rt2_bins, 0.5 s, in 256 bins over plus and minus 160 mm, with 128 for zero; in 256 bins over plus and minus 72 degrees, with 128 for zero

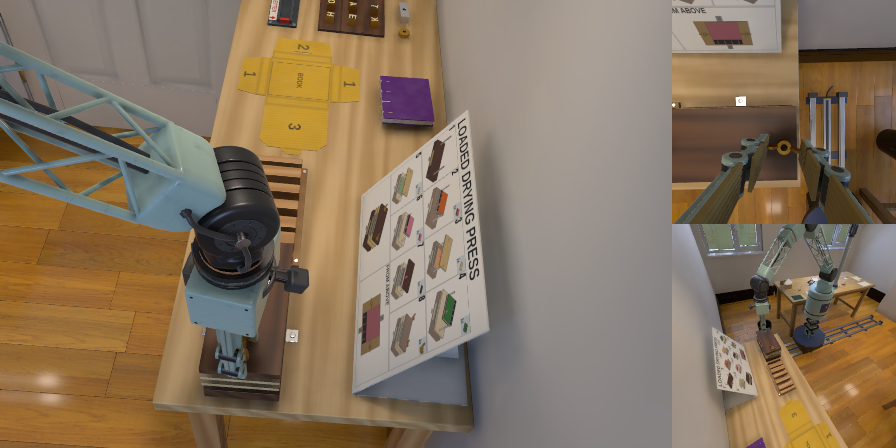R 325 -826 149, 0 0 -100, -98 18 0, 47. Base. Camera -70 -893 995, 60 -6 -80, 3 -100 10

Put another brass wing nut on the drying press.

0 128 128 128 128 128 49 204 128 128 128
